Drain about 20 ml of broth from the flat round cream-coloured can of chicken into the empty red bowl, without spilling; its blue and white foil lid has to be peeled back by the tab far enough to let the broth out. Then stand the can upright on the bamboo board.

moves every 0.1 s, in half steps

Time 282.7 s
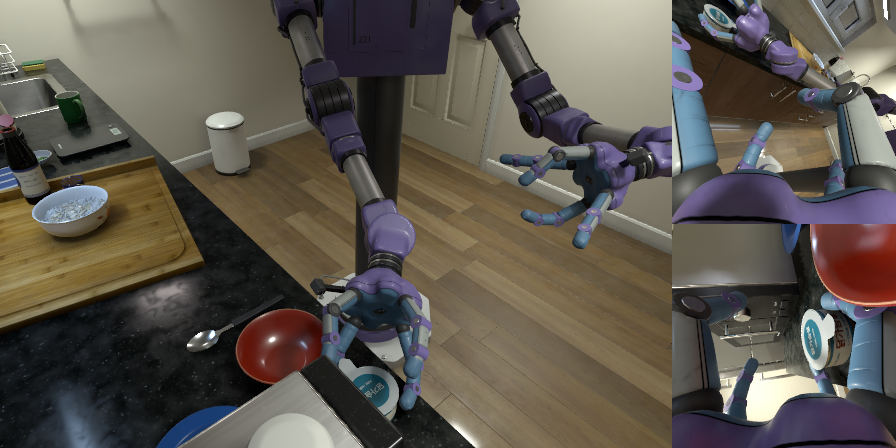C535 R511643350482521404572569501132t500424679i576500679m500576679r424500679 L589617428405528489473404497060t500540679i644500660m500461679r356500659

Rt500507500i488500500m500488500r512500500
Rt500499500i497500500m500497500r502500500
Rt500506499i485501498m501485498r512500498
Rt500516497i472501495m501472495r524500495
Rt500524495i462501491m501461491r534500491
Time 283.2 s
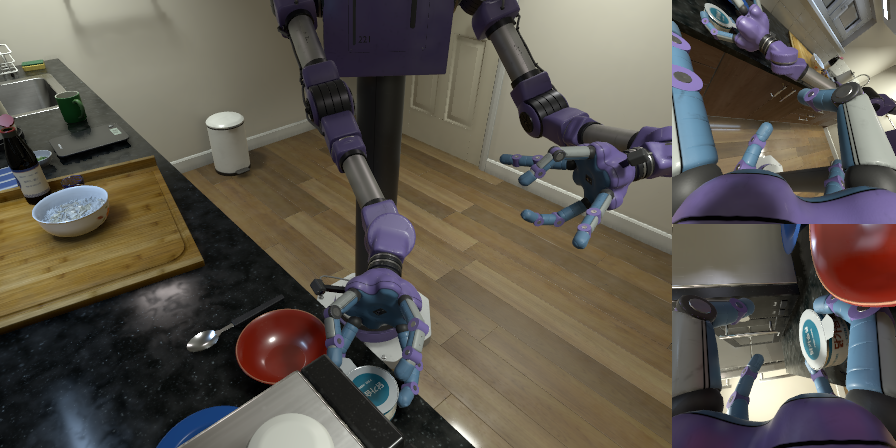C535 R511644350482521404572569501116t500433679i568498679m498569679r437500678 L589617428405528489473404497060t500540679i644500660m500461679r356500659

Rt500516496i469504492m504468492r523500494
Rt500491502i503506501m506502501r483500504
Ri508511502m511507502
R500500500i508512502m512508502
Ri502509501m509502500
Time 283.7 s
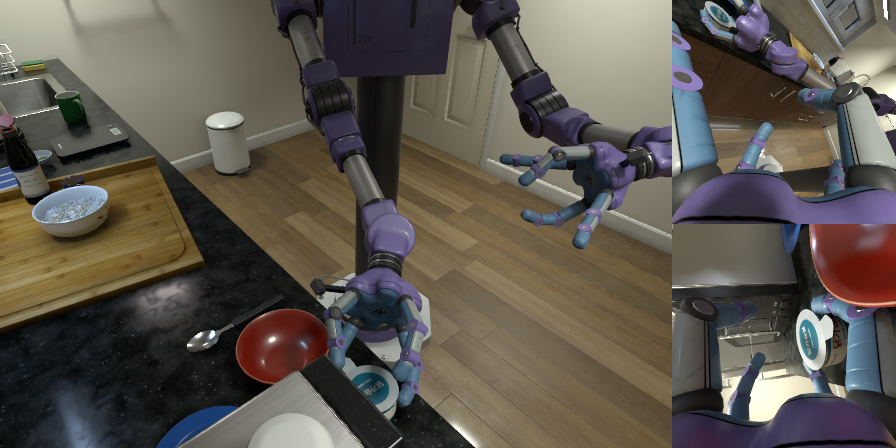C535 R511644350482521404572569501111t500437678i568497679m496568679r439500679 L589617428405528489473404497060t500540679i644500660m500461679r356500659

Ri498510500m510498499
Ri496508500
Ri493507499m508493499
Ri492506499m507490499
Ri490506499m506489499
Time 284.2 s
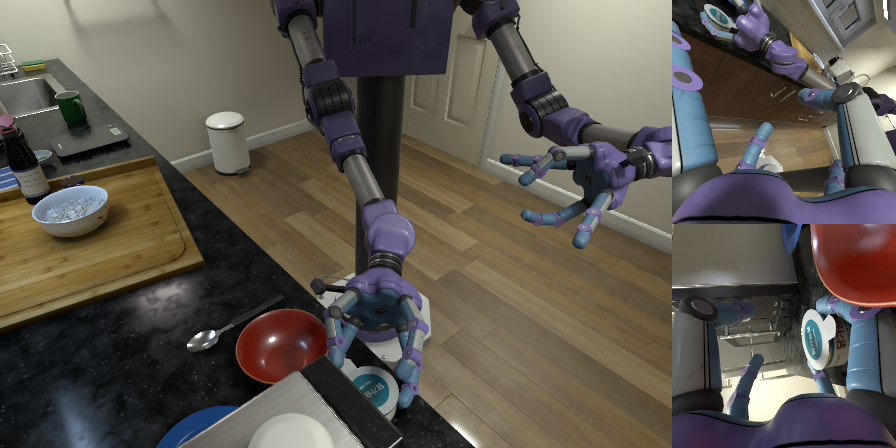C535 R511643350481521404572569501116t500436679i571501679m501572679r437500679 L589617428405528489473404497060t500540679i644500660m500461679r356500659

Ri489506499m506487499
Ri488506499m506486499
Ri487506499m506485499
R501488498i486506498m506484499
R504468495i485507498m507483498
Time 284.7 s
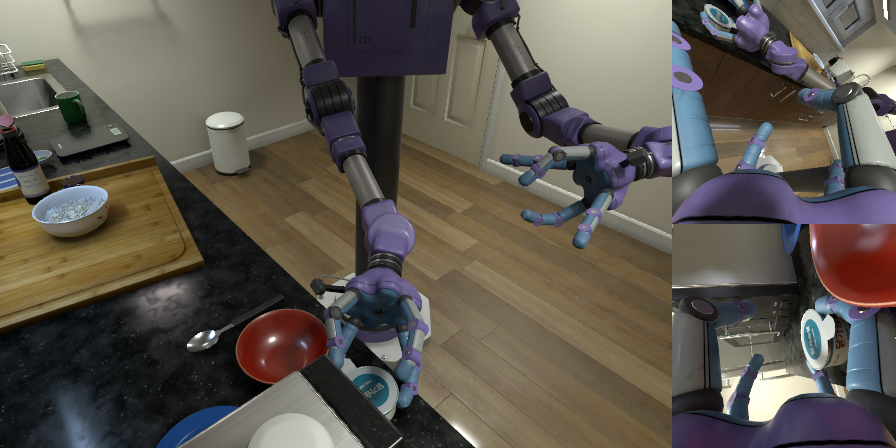C535 R511643350482521404572569501114t500436679i570500679m500570679r437500679 L589617428405528489473404497060t500540679i644500660m500461679r356500659

R501452496500496500500i483507498m507482498
R495446502500492500500i483507498m507482498
R484446509500490500500i482507497m508481497
R475448517500490500500i481508497m508480497
R460458530499492502500i480508497
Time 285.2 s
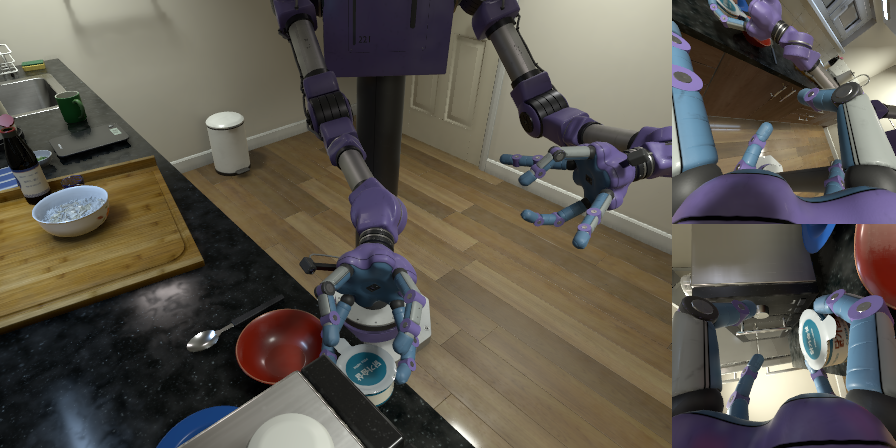C535 R509630351488522403572569506111t500436679i568498679m498568679r437500679 L589617428404527489473404497060t500540679i644500660m500461679r356500659

R441470547i480509497m509480496
R426482559498498499500i479510497m510480496
R420488563498500499500m511479496
R418494562498504499500i479511496m512479496
R420498563499508502500i478512496
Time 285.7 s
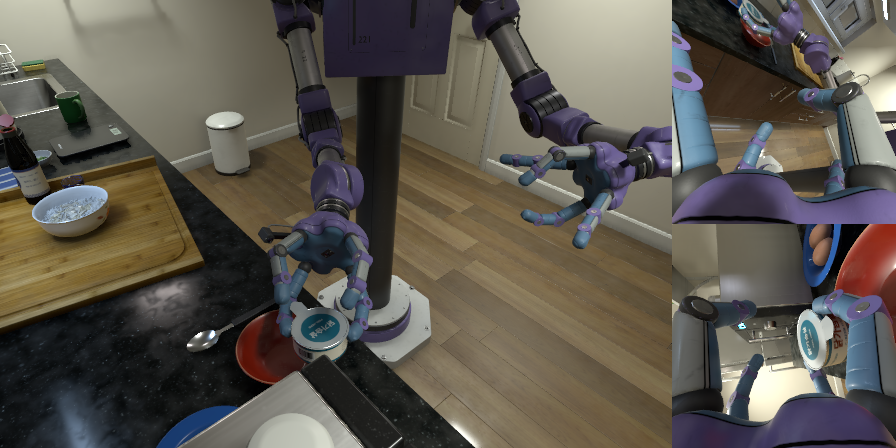C535 R490625366489521403572569507110t500436679i567497679m497566679r437500679 L589617428404527489473404497060t500540679i644500660m500461679r356500659

R421502561499510502500m513478495
R419504560500514500500i477513495m514478495
R419506560500516500500i476513495
R419508560500516500500i476514495m515477495
R419508560500516500500i475514495
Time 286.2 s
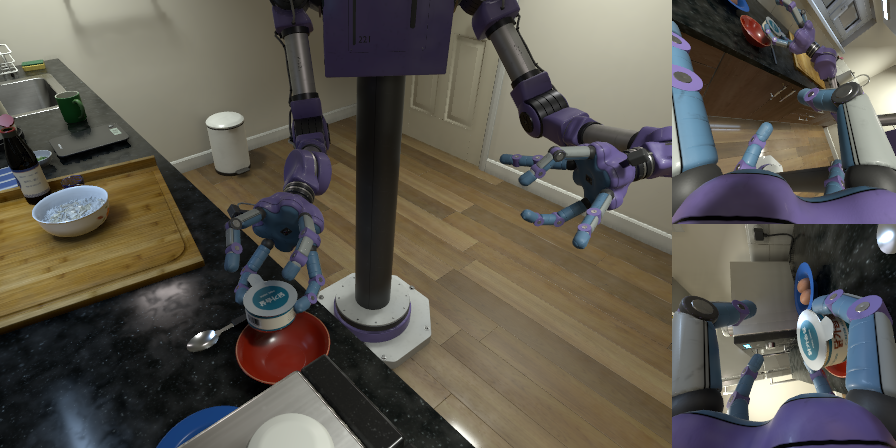C535 R469626383479521405572569499110t500436679i567497679m497566679r437500679 L589617428404527489473404497060t500540679i644500660m500461679r356500659

R417508560500516500500i475515494m516476494
R417508560499518502500i474515494
R419510560499518502500i474516494m517475494
R422516557500516500500i473516494
R423526555500516500500i473517494m518475493
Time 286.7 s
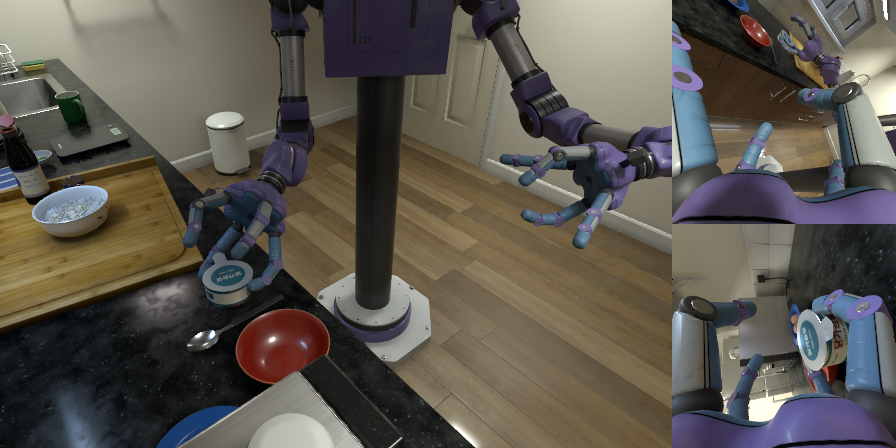C535 R448628399466521408572569490110t500436679i567497679m497566679r437500679 L589617428404527489473404497060t500540679i644500660m500461679r356500659

R429536549500514500500m518474493
R443542541500512500500i472518493m519474493
R458546530500510500500i471518493m519473493
R474544520i471519493m520473493
R485538512499504502500i470519492m520472492
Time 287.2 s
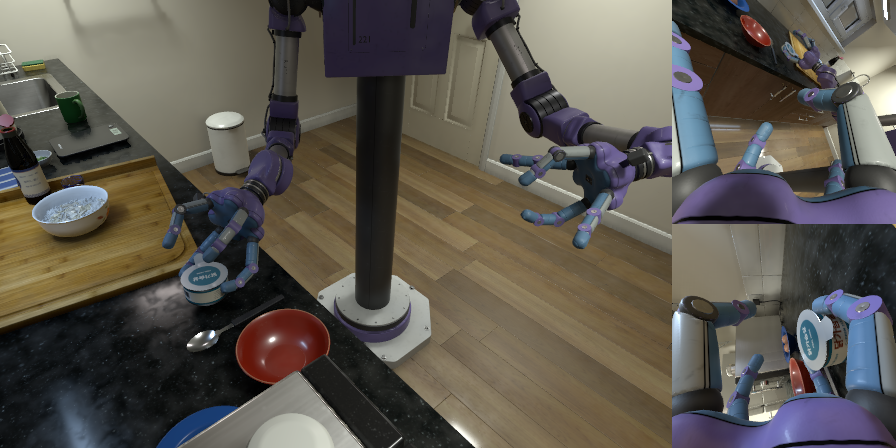C535 R434639409459521411571569483110t500436679i567498679m497566679r437500679 L589617428404527489473404497060t500540679i644500660m500461679r356500659

R492530506m521472492
R497522503i469520492m521471492
hold
Ri468521492m522470491
hold
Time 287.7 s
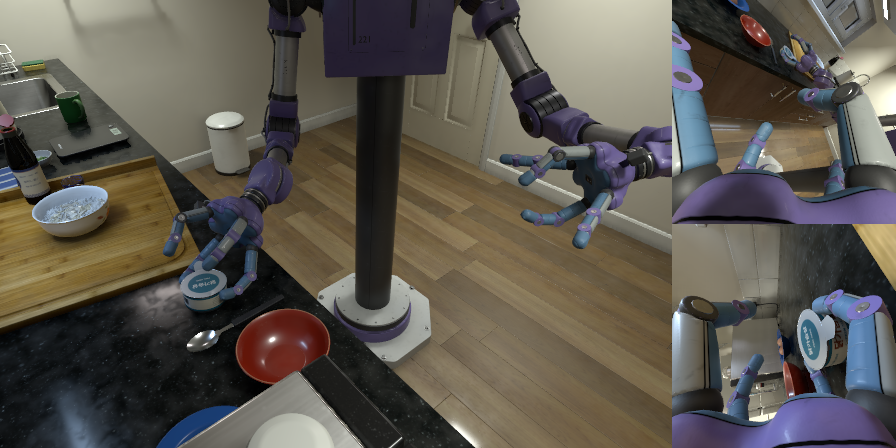C535 R433644410458521412570569482110t500436679i567498679m497566679r437500679 L589617428405528489473404497060t500540679i644500660m500461679r356500659

Ri467521491m523470491
Ri467522491m523469490
Ri466522490m524469490
Ri466523490m524468490
Ri465523490
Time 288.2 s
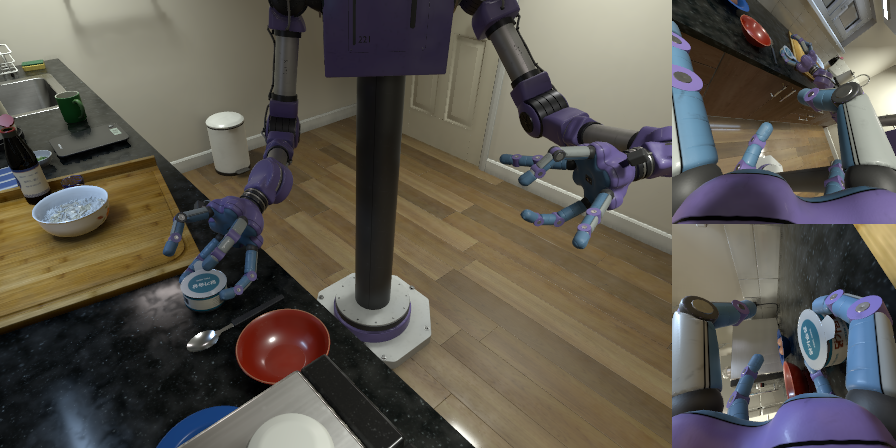C535 R433644410457521412570569482110t500436679i567498679m498567679r437500679 L589617428405528489473404497060t500540679i644500660m500461679r356500659

Rm524467489
Ri464524489
Rm525466489
Ri463525489
Rm525465488
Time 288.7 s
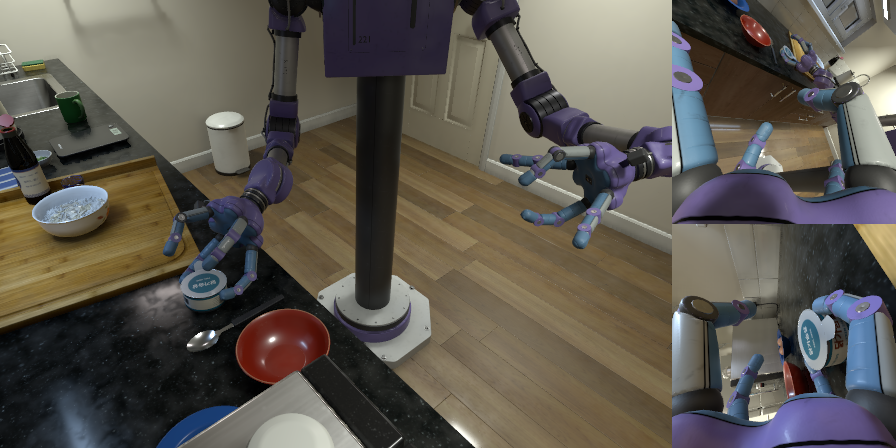C535 R433644410457521412570569482111t500436679i567498679m498567679r437500679 L589617428405528489473404497060t500540679i644500660m500461679r356500659

Ri462525488m526464488
hold
Rt500495500i465526489m527468489r495500500
Rt500483500i478527493m528480492r483500500
Ri481528494m528483493r483500500
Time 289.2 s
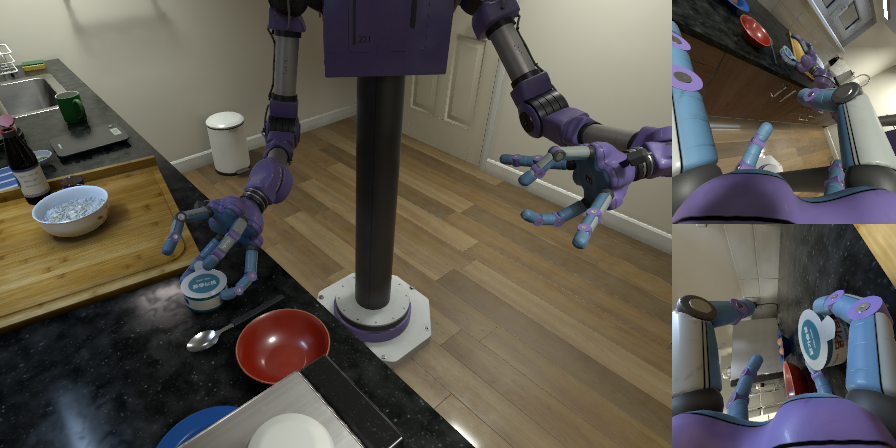C535 R433644410457521412570569482119t500430679i567499679m500569679r432500679 L589617428405528489473404497060t500540679i644500660m500461679r356500659

Ri483527495m527483494
Ri482524495m525483495
Ri483523495m524483495
Ri484521496m522484496
Ri485520496m521485496
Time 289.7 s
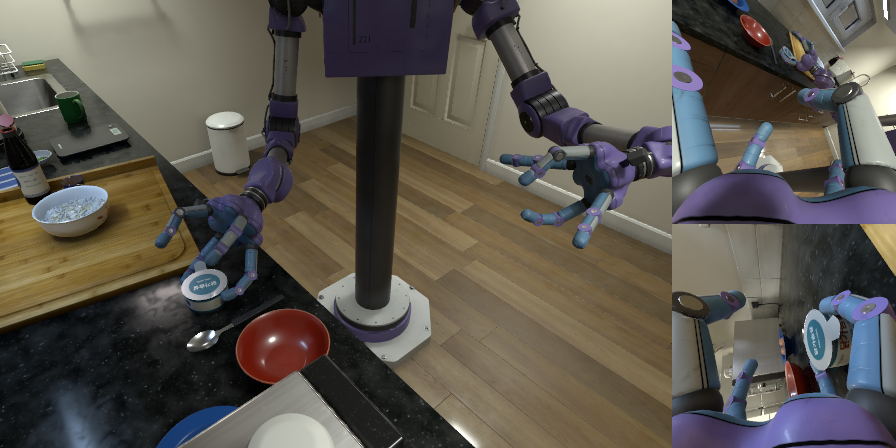C535 R433642410457520412570569482134t500420679i573504679m504574678r420500679 L589617428405527489473404497060t500540679i644500660m500461679r356500659

Ri486520497m521486497
Ri487519497m520487497
Ri489518497m519488497
Ri489517497m518489497
Ri491517498m518490498
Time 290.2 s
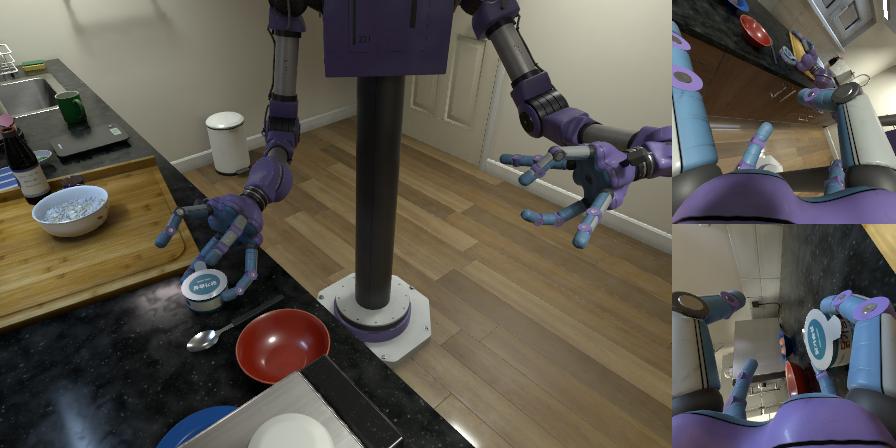C535 R433642410458520412570569482136t500420679i575505679m507576679r420500679 L589617428404527489473404497060t500540679i644500660m500461679r356500659

Ri492516498m517491498
Ri493515498m516492498
Ri493514498m515492498
Ri494513498m514493498
Ri495513499m510494499
Ri496512499m508494500
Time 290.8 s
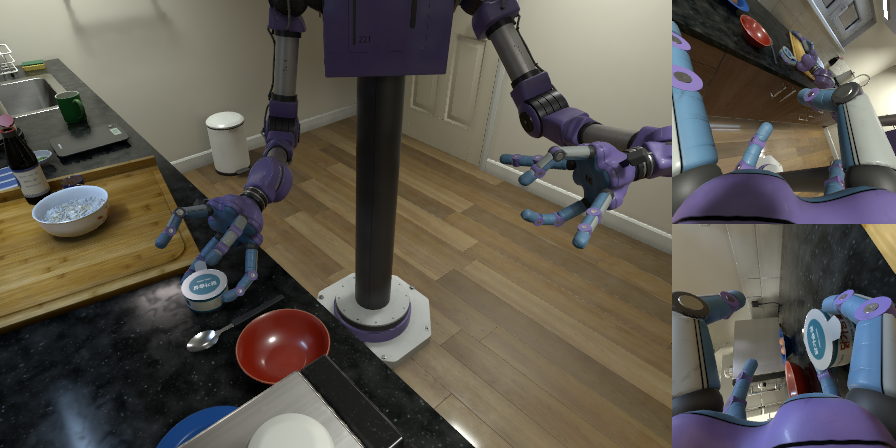C535 R433642410458520412570569482138t500420679i577506679m508577678r420500679 L589617428405527489473404497060t500540679i644500660m500461679r356500659

Ri496511499m507495500
Ri496510499m506495500
Ri497509499m505495500
R499508502i497509499m504496500
R502506507508500496500i498504500m503496500
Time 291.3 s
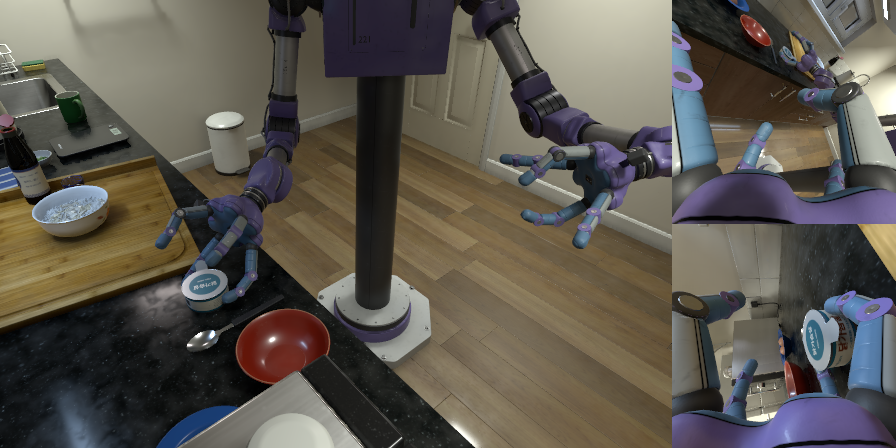C535 R433643410458521412570569483139t500420679i578509679m507578679r420500679 L589617428405528489473404497060t500540679i644500660m500461679r356500659

R504504512515502493500i498502500m505497500
R507502515523502489500i498500500m504497499
R509502518531500485500i499500500
R508502520534500482500i499499500m501498500
R510500519534500482500i499502500m500499500
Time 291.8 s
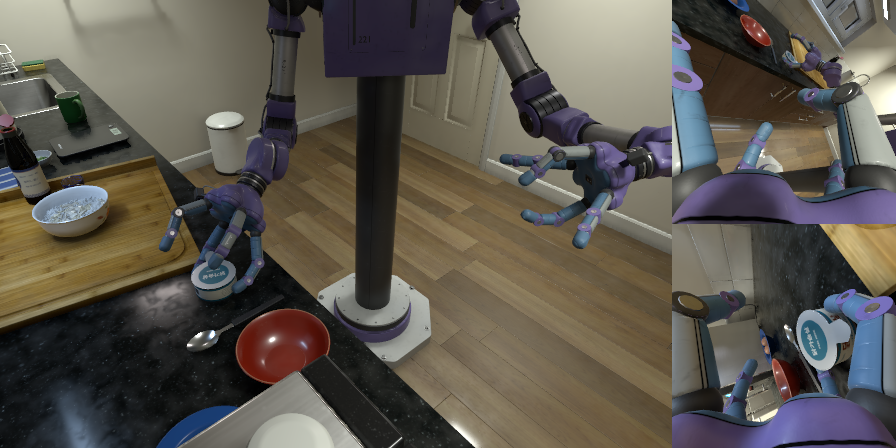C535 R435645415461546420578563498139t500420679i579506679m509578679r419500679 L589617428405528489473404497060t500540679i644500660m500461679r356500659

R510494519535500485500i500501500m499500500
R510488520535500485500i500501500m497500500
R507478515534494487500i500499500m497500500
R504470508532486492500m496501500
R500462500532480499500i501494500m494502500
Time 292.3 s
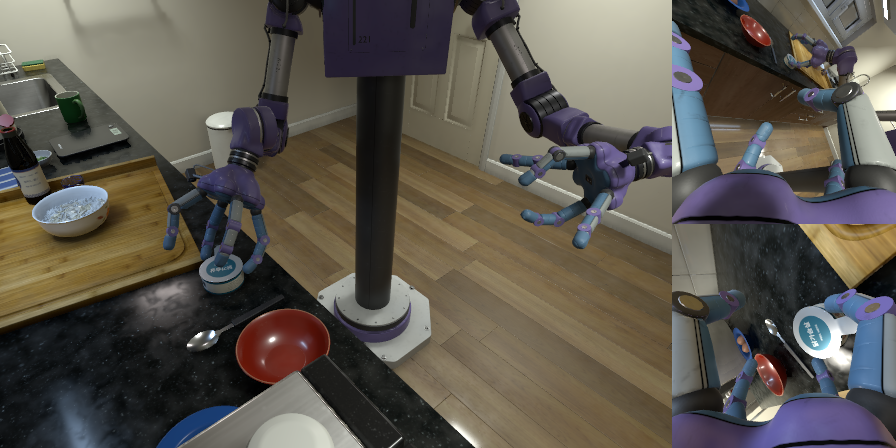C535 R438642419470568433583553518139t500420679i579506679m505578679r419500679 L589617428405528489473404497060t500540679i644500660m500461679r356500659

R497460497531478503500i501494500
R496462494529476502500m497502500
R496470494527476501500i501498500
R495482490527476503500
R496496488528474504500
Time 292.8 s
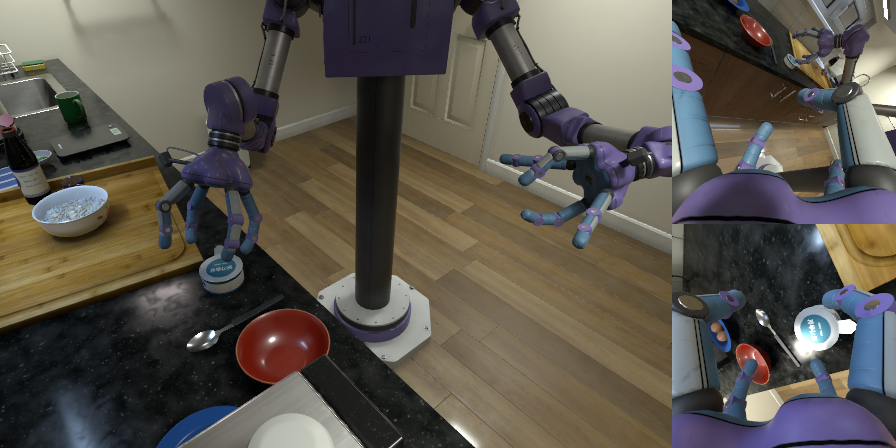C535 R437634418482584449573546551141t500420679i580500679m500581679r419500679 L589617428405528489473404497060t500540679i644500660m500461679r356500659

R494504487528474504500
R493506489527476503500
R496506488527476501500
R496506488527476501500
R496506488527476503500
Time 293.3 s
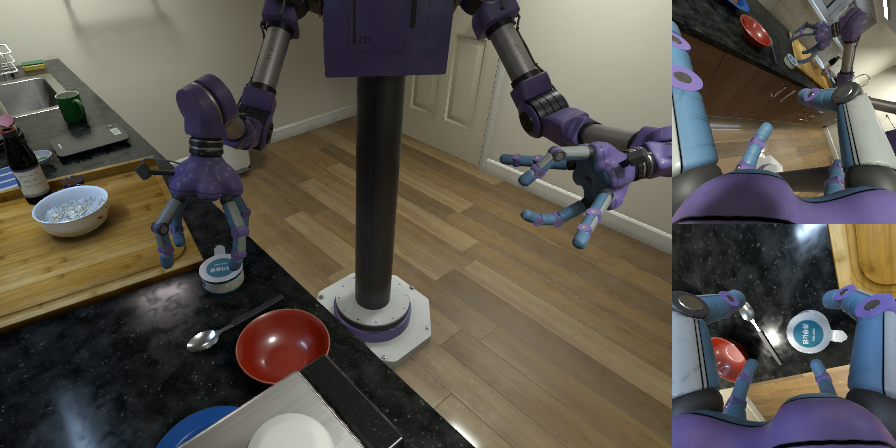C535 R436636416490594469557531576141t500420679i580500679m500581679r419500679 L589617428405528489473404497060t500540679i644500660m500461679r356500659

R496506488526476505500
R496506488527476503500
R498508489527476503500
R497506490522480504500
R499504491516484503500
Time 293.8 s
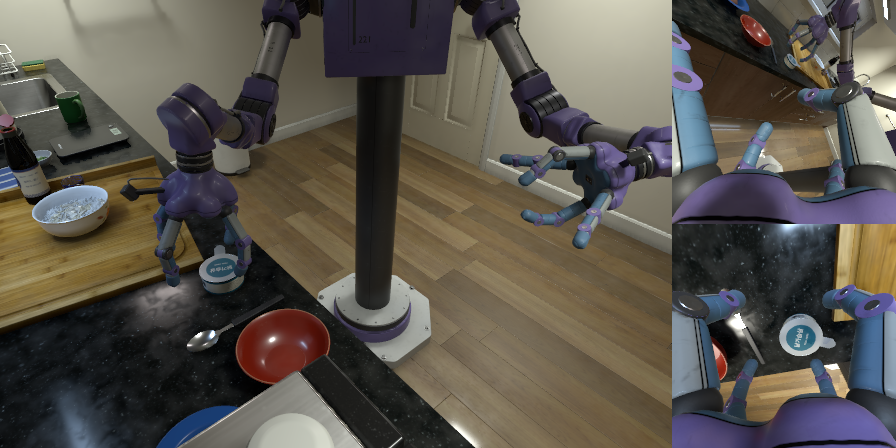C535 R435638414491599489538514591141t500420679i580500679m500581679r419500679 L589617428405528489473404497060t500540679i644500660m500461679r356500659

R499502496510490501500
hold
hold
hold
hold
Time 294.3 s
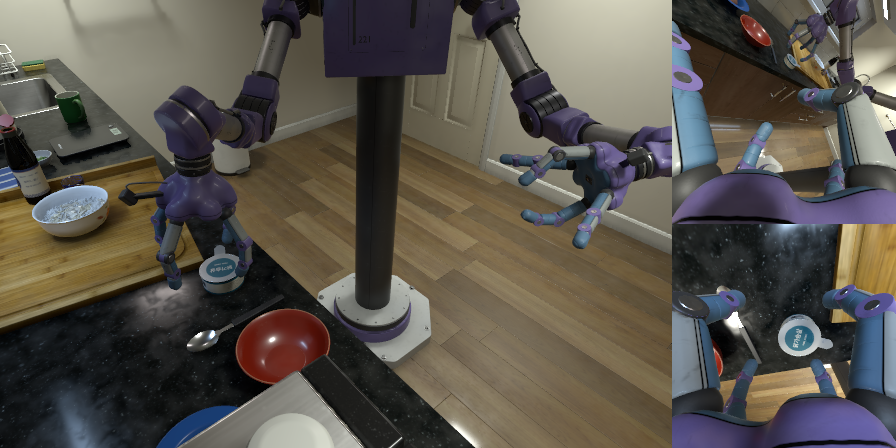C535 R435638413491599492535511593141t500420679i580500679m500581679r419500679 L589617428405528489473404497060t500540679i644500660m500461679r356500659

hold
hold
hold
hold
hold
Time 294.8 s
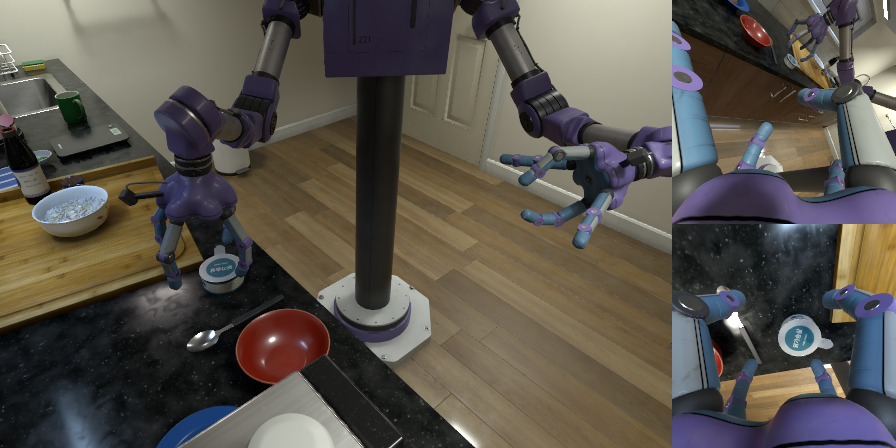C535 R435638414491599492536511593141t500420679i580500679m500581679r419500679 L589617428405528489473404497060t500540679i644500660m500461679r356500659

hold
hold
hold
hold
hold
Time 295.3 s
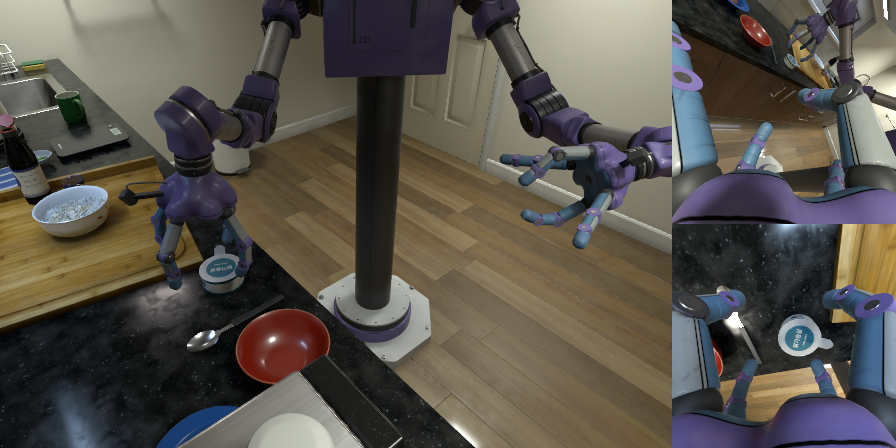C535 R435638414491599492536511593141t500420679i580500679m500581679r419500679 L589617428405528489473404497060t500540679i644500660m500461679r356500659

hold
hold
hold
hold
hold
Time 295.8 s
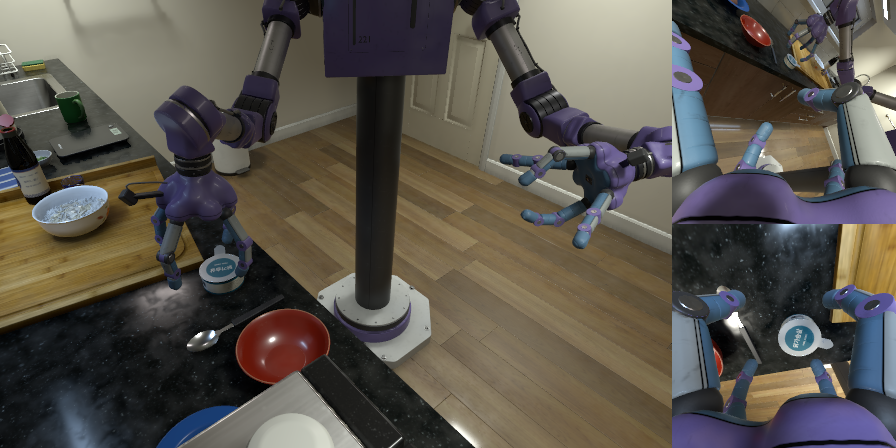C535 R435638414491599492536511593141t500420679i580500679m500581679r419500679 L589617428405528489473404497060t500540679i644500660m500461679r356500659

hold
hold
hold
hold
hold
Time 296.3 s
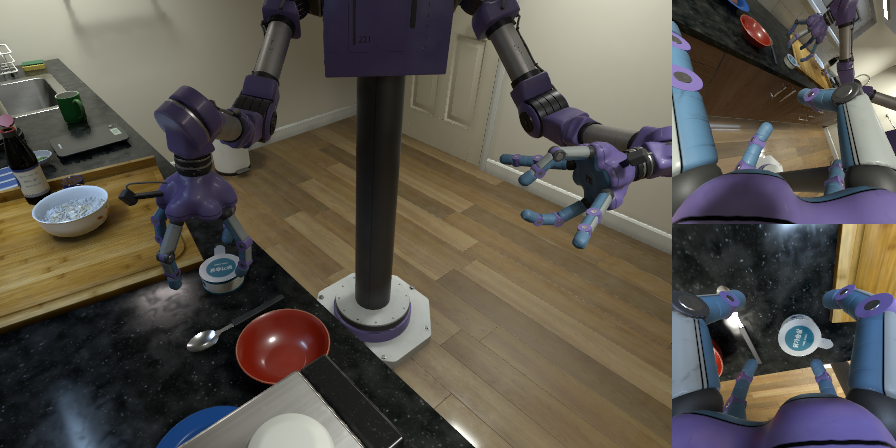C535 R435638414491599492536511593141t500420679i580500679m500581679r419500679 L589617428405528489473404497060t500540679i644500660m500461679r356500659

hold
hold
hold
hold
hold
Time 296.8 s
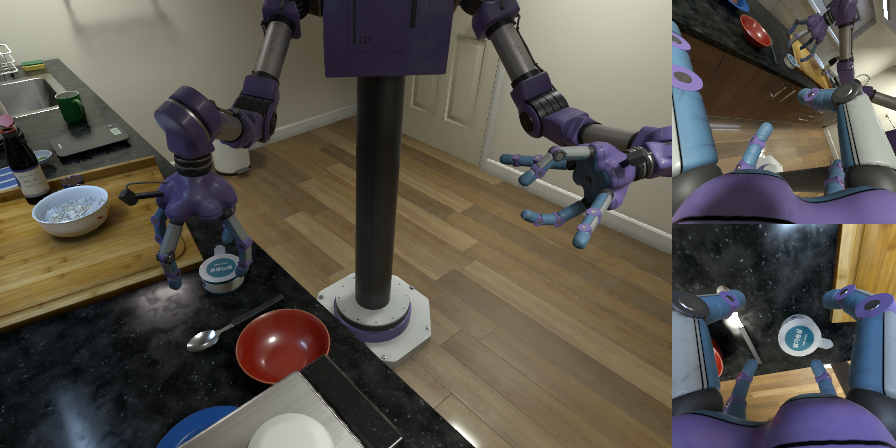C535 R435638414491599492536511593141t500420679i580500679m500581679r419500679 L589617428405528489473404497060t500540679i644500660m500461679r356500659

hold
hold
hold
hold
hold
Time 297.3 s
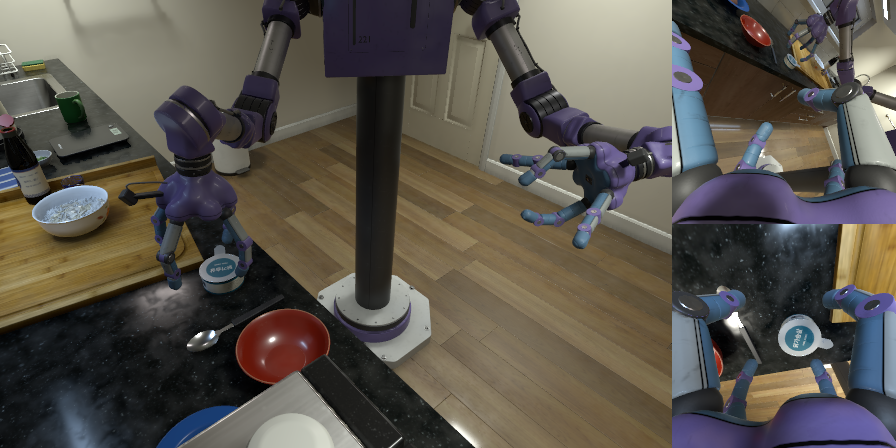C535 R435638414491599492536511593141t500420679i580500679m500581679r419500679 L589617428405528489473404497060t500540679i644500660m500461679r356500659

hold
hold
hold
hold
hold
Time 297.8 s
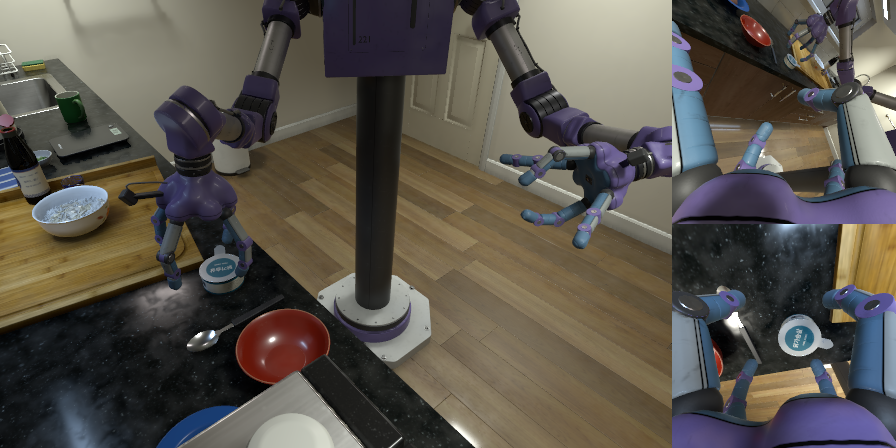C535 R435638414491599492536511593141t500420679i580500679m500581679r419500679 L589617428405528489473404497060t500540679i644500660m500461679r356500659

hold
hold
hold
hold
hold
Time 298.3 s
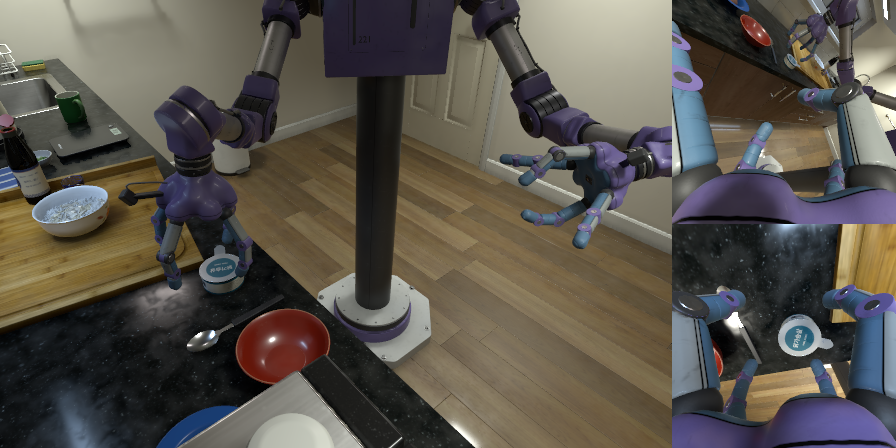C535 R435638414491599492536511593141t500420679i580500679m500581679r419500679 L589617428405528489473404497060t500540679i644500660m500461679r356500659

hold
hold
hold
hold
hold
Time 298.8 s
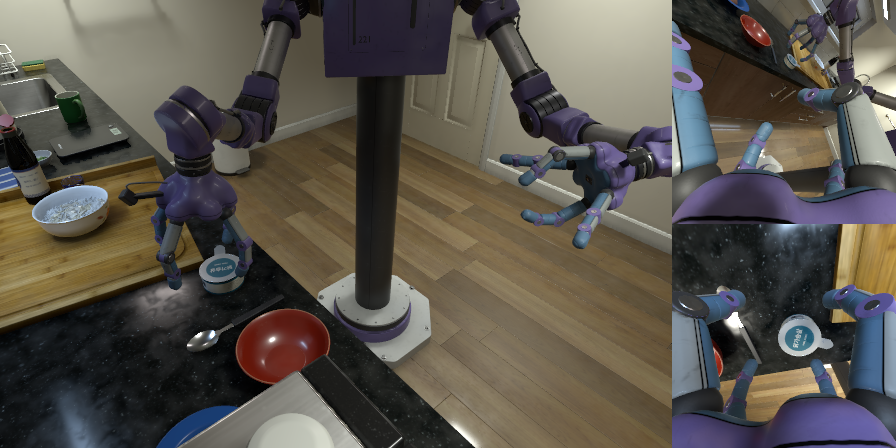C535 R435638414491599492536511593141t500420679i580500679m500581679r419500679 L589617428405528489473404497060t500540679i644500660m500461679r356500659

hold
R505510515500508500500t500505500i496500500m500495500r505500500
R513520530500514500500t500512500i488500500m500488500r512500500
R515532541500518500500m500488500r512500500
R515538541500518500500t500511500i488500500m500488500r512500500
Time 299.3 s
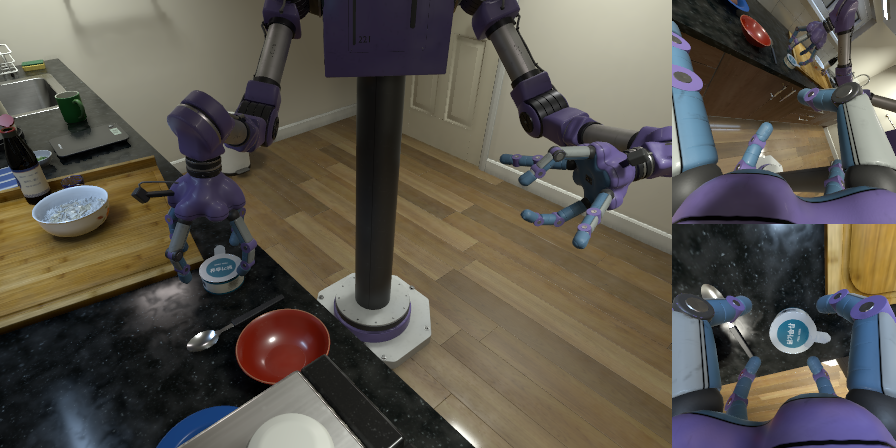C535 R438643420490599492545512589120t500430679i570500679m500570679r430500679 L589617428404527489473404497060t500540679i644500660m500461679r356500659

R513544530500514500500t500501500i496500500m500496500r504500500
R507544515500508500500t500510499i484500498m500484498r516500498
R502540507t500503500i496500500m500496500r504500500
R499534504t500514498i482500497m500482497r518500497
R500528500t500499501i504500501m500504501r496500501
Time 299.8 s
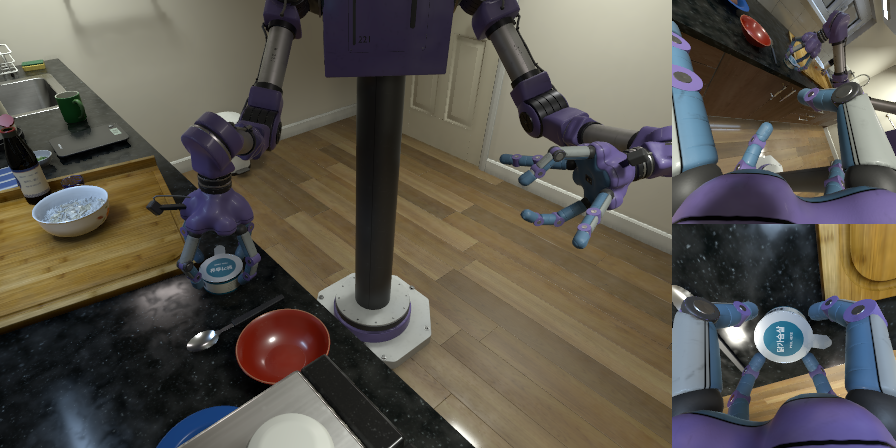C535 R439653423490599493550512586093t500442678i555500678m500555677r445500677 L589617428405528489473404497060t500540679i644500660m500461679r356500659

R501524498
R500514500
Rt500498500
Ri501500500m500501500r499500500
hold
Rt500506500i494500500m500494500r506500500
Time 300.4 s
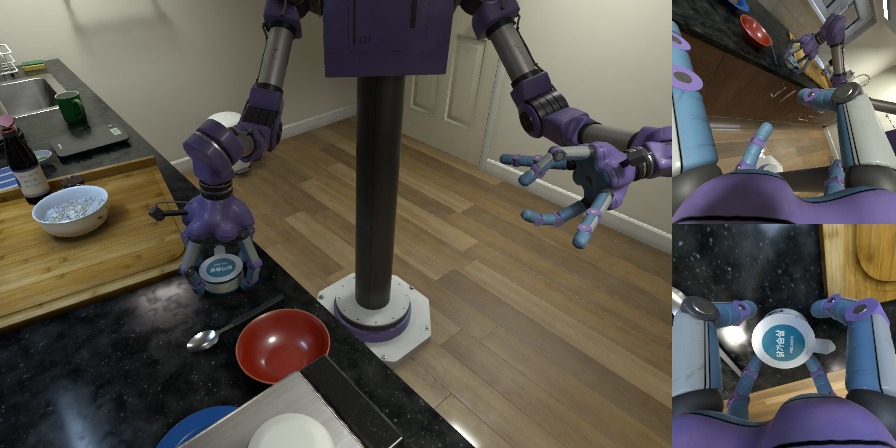C535 R439656423490599492550512586105t500437679i563500679m500562679r437500679 L589617428405528489473404497060t500540679i644500660m500461679r356500659

Rt500512500i488500500m500488500r512500500
Rt500512500i488500500m500488500r512500500
Rt500512500i487500500m500488500r512500500
Rt500512500i487500500m500488500r512500500
Rt500500499i487500500m500501500r499500500
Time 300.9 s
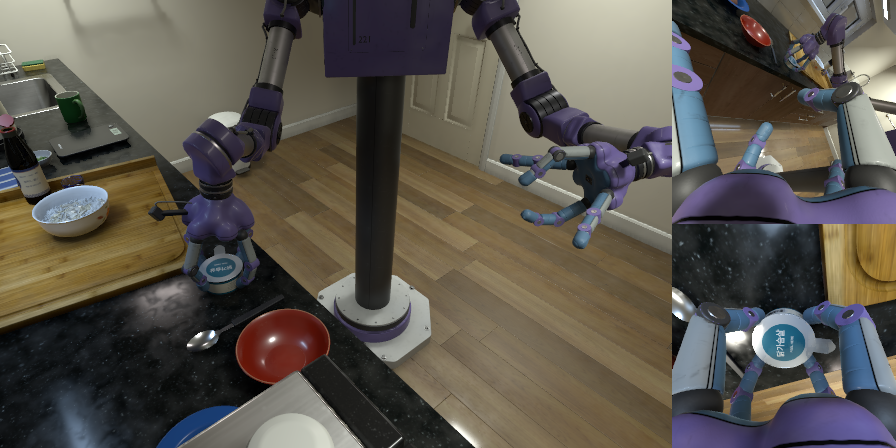C535 R439656423490599492550512586080t500451680i549500680m500551680r449500680 L589617428405528489473404497060t500540679i644500660m500461679r356500659

R500502500t500511496i485500495m500484495r516500495
Rt500523492i470500487m500469488r531500488
Rt500531488i460500480m501458481r543500481
Ri461500481m501459482r542500482
Rr541499482
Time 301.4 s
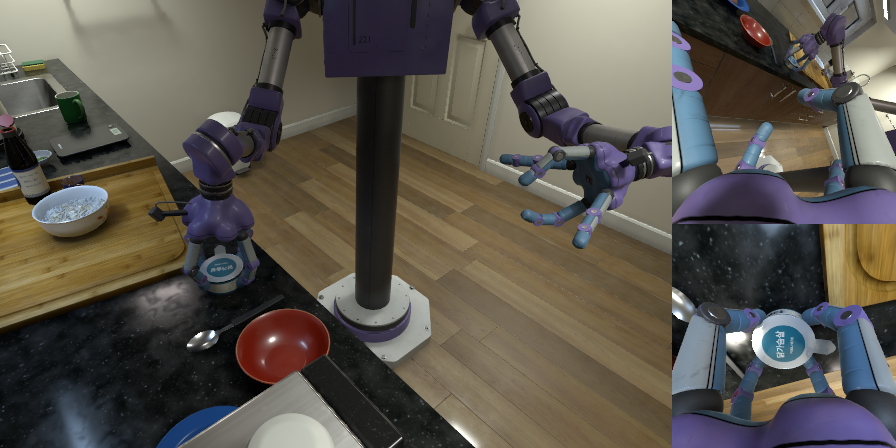C535 R439656423490599492550512586077t500453679i547500679m500550679r450501679 L589617428405528489473404497060t500540679i644500660m500461679r356500659

hold
hold
hold
hold
hold
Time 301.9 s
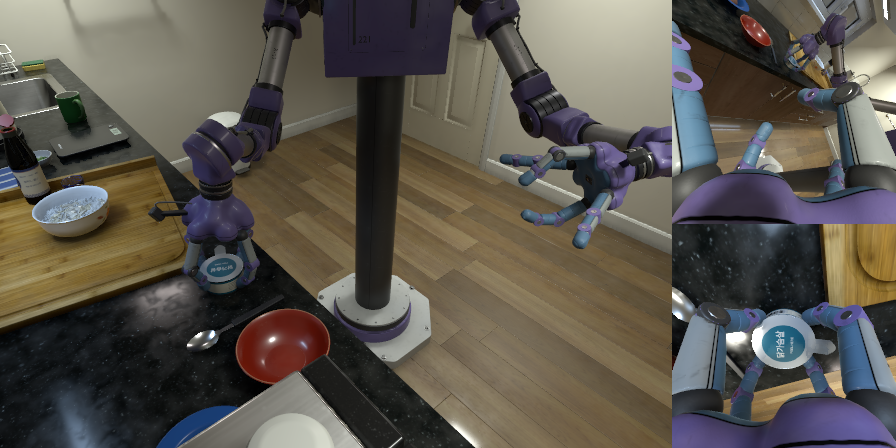C535 R439656423490599492550512586077t500453679i547500679m500550679r450501679 L589617428405528489473404497060t500540679i644500660m500461679r356500659

hold
hold
hold
hold
hold
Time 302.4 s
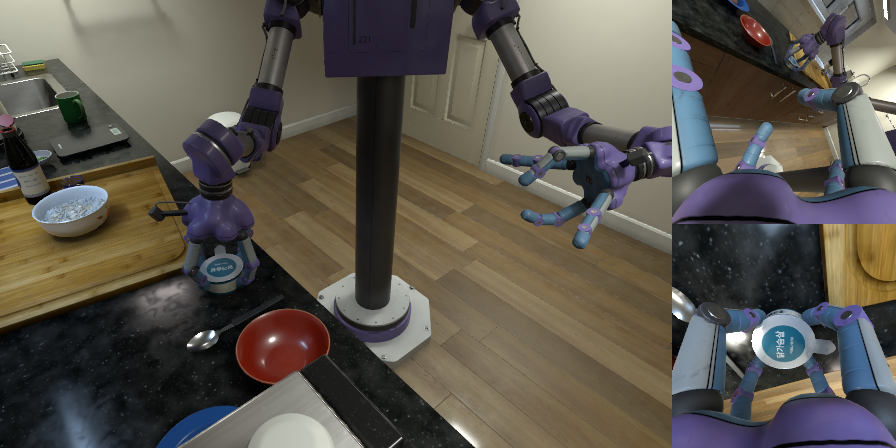C535 R439656423490599492550512586077t500453679i547500679m500550679r450501679 L589617428405528489473404497060t500540679i644500660m500461679r356500659

hold
hold
hold
hold
hold
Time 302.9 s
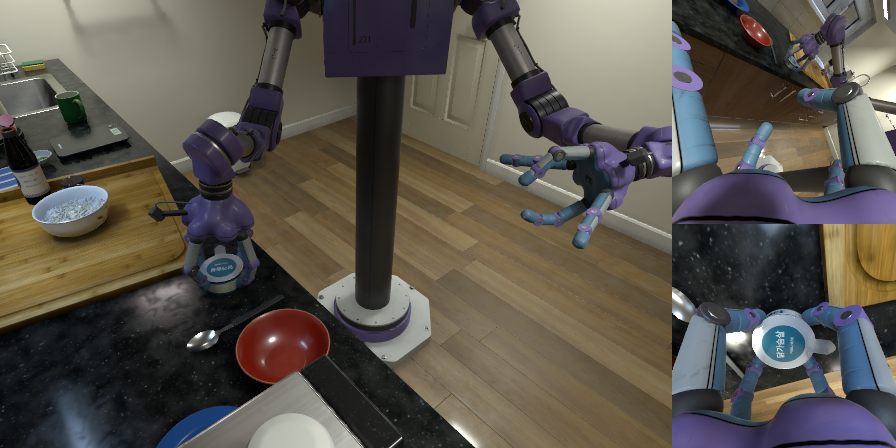C535 R439656423490599492550512586077t500453679i547500679m500550679r450501679 L589617428405528489473404497060t500540679i644500660m500461679r356500659

hold
hold
hold
hold
hold
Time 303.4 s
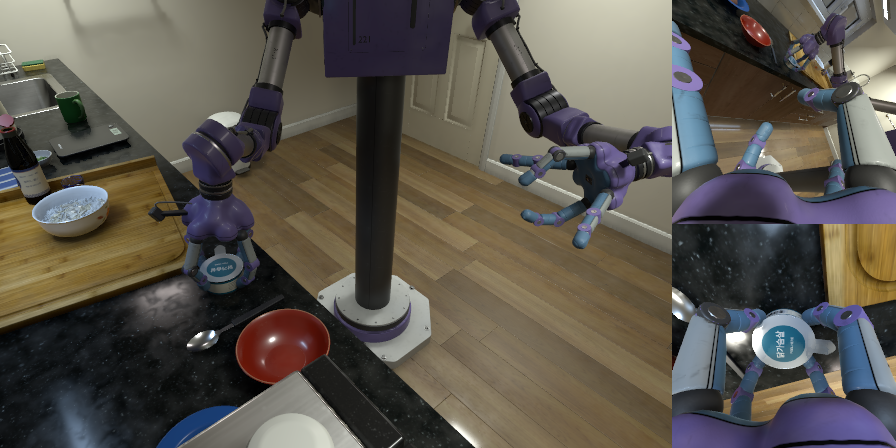C535 R439656423490599492550512586077t500453679i547500679m500550679r450501679 L589617428405528489473404497060t500540679i644500660m500461679r356500659

hold
hold
hold
hold
hold
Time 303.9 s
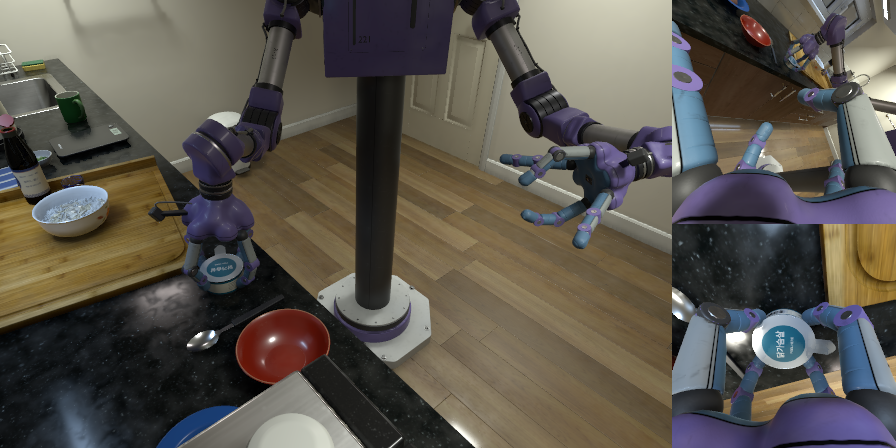C535 R439656423490599492550512586077t500453679i547500679m500550679r450501679 L589617428405528489473404497060t500540679i644500660m500461679r356500659

hold
hold
hold
hold
hold
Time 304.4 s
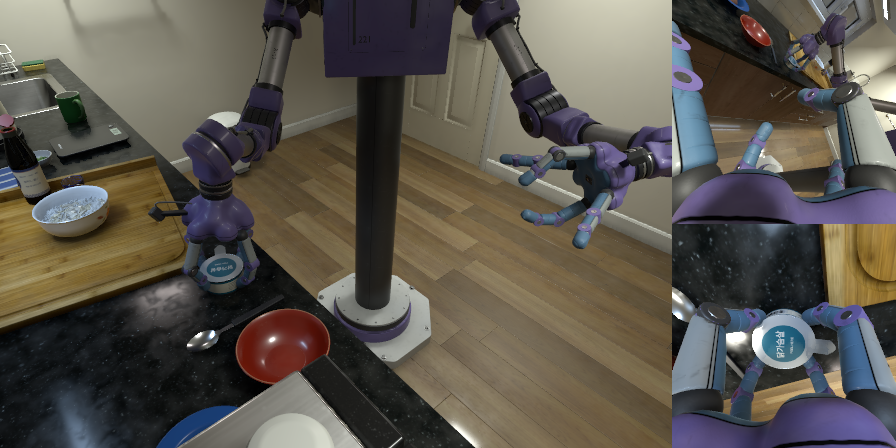C535 R439656423490599492550512586077t500453679i547500679m500550679r450501679 L589617428405528489473404497060t500540679i644500660m500461679r356500659

hold
hold
hold
hold
hold
